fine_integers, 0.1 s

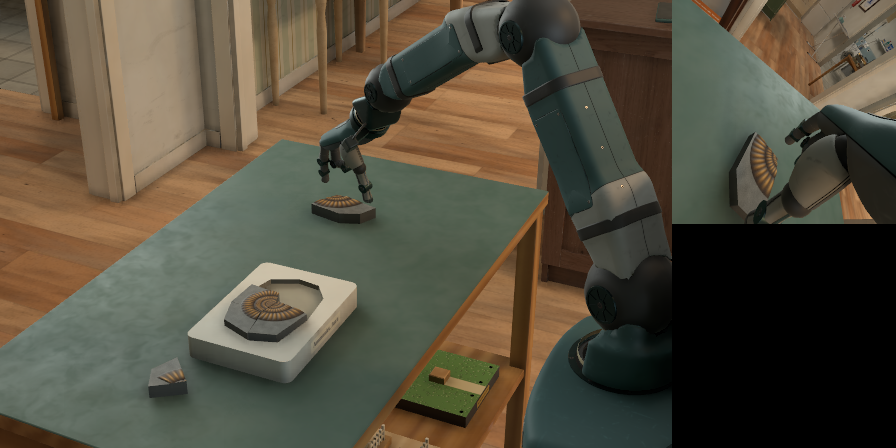R 587 -323 55, -5 -10 -99, 91 -40 0, 62, tips 15 -5 124, 15 99 125, 6 44 74. Base. Camera -98 1212 882, 37 -80 -47, -91 -41 -2
58736,-32348,5502,25782,16807,-1468,6162,1498,-536,12429,1515,9900,12526,619,4351,7379,0,0,0

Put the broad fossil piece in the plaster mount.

58723,-32276,4633,25779,16798,-1473,6146,1501,-532,12432,1518,9920,12522,621,4346,7373,14,0,1
